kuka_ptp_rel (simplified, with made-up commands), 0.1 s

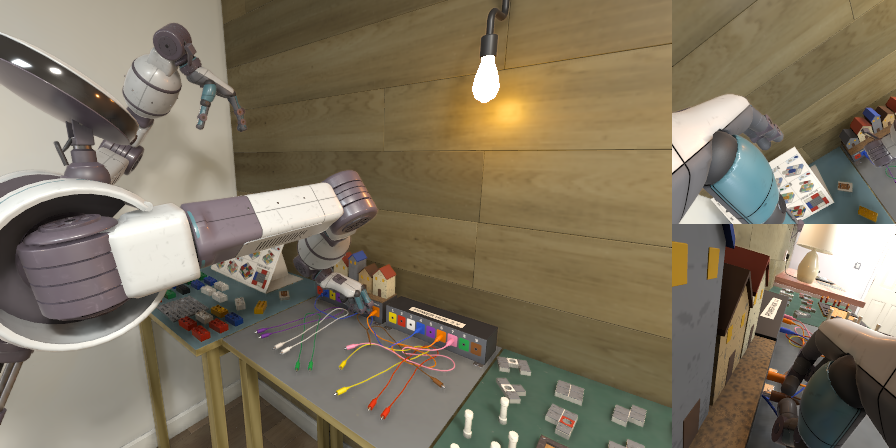R joints 121 10 -129 84 -106 102 -6, 786 -122 30, 29 -29 -91, -10 -96 27, 0, tips 24 45 133, 27 70 135, 9 56 79. L joints 139 54 -56 111 92 -115 55, 543 251 647, 0 0 -100, -100 0 0, 119, tips 21 14 152, 30 -130 154, 6 -130 154. Torso joints 464. Base. Camera -18 -770 570, 71 67 -22, 69 -73 -2

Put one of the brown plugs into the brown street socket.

R: PTP_REL {A1 -0.10, A2 -0.12, A3 -0.01, A4 -0.40, A5 -0.05, A6 -0.10, A7 -0.24}
